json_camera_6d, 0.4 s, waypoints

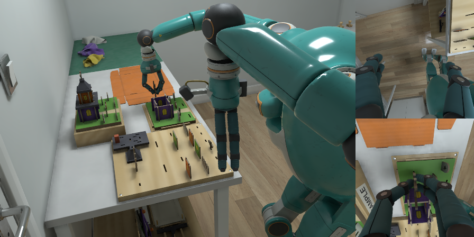R -102 -125 1418, 13 87 48, 96 -22 15, 0, tips 0 -9 145, 12 8 146, -12 7 147. L 94 47 650, 7 87 48, 1 -48 88, 126, tips 0 75 145, 12 -74 147, -12 -74 147. Base. Camera 631, -7 -88 -48
{"right": {"position": [-0.102, -0.125, 1.418], "rotation": [-0.238, -0.441, 0.865, 0.963, -0.225, 0.150], "gripper": 0.000, "thumb": [0.000, -0.009, 0.145], "index": [0.012, 0.008, 0.146], "middle": [-0.012, 0.007, 0.147]}, "left": {"position": [0.094, 0.047, 0.650], "rotation": [-0.997, 0.059, 0.043, 0.009, -0.482, 0.876], "gripper": 0.126, "thumb": [0.000, 0.075, 0.145], "index": [0.012, -0.074, 0.147], "middle": [-0.012, -0.074, 0.147]}, "base": [0.000, 0.000, 0.000]}

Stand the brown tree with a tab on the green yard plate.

{"right": {"position": [-0.101, -0.121, 1.420], "rotation": [-0.253, -0.437, 0.863, 0.958, -0.237, 0.161], "gripper": 0.000, "thumb": [0.000, -0.001, 0.142], "index": [0.012, 0.002, 0.144], "middle": [-0.012, 0.001, 0.144]}, "left": {"position": [0.094, 0.047, 0.650], "rotation": [-0.997, 0.059, 0.043, 0.009, -0.482, 0.876], "gripper": 0.126, "thumb": [0.000, 0.075, 0.145], "index": [0.012, -0.074, 0.147], "middle": [-0.012, -0.074, 0.147]}, "base": [0.000, 0.000, 0.000]}
